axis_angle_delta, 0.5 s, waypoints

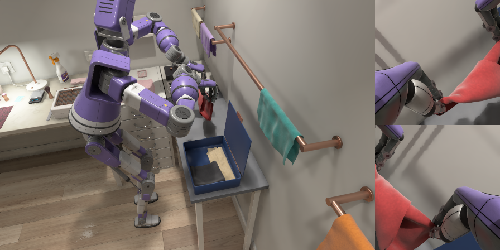R 472 -65 979, 21 -9 -97, 93 34 16, 0, tips 15 37 125, 21 50 125, 4 48 126, -12 47 122. L 459 123 957, 16 -9 -98, -97 14 -17, 0, tips 15 -37 126, 22 -50 126, 4 -49 126, -12 -47 122. Base. Camera 232 -1134 1757, 8 75 -65, 99 -16 -6

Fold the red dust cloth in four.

right position: -0.6 0.1 2.8; rotation: -0.74 -0.02 0.68 11.5; gripper: 0.0; thumb: 0.1 1.3 -0.4; index: 0.0 -0.8 -0.3; middle: 0.0 -0.4 -0.2; ring: 0.0 0.0 0.0
left position: -1.6 -0.6 0.9; rotation: -0.80 0.59 -0.10 3.9; thumb: 0.1 -1.3 -0.4; index: -0.2 0.8 -0.3; middle: 0.1 0.5 -0.2; ring: 0.0 0.0 0.0
base: 0.0 0.0 0.0
